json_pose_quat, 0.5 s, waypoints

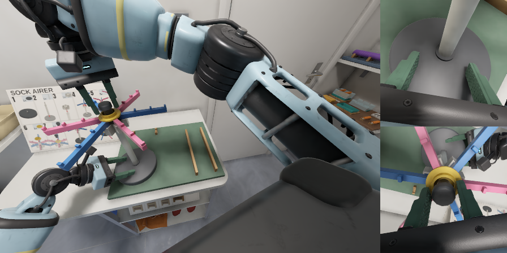R 538 46 332, 0 0 -100, -27 96 0, 38. L 529 78 60, 24 -79 -57, -96 -29 0, 70. Base. Head -26 43. Camera 176 -36 525, 66 -32 -68, -43 -90 0
{"right": {"position": [0.538, 0.046, 0.332], "rotation": [0.001, -0.137, 0.991, 0.002], "gripper": 0.038}, "left": {"position": [0.529, 0.078, 0.060], "rotation": [0.277, 0.711, -0.528, 0.373], "gripper": 0.070}, "base": [0.000, 0.000, 0.000], "head": [-0.446, 0.746]}

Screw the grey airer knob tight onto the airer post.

{"right": {"position": [0.538, 0.046, 0.331], "rotation": [0.002, -0.262, 0.965, 0.002], "gripper": 0.023}, "left": {"position": [0.529, 0.077, 0.055], "rotation": [0.274, 0.713, -0.529, 0.370]}}
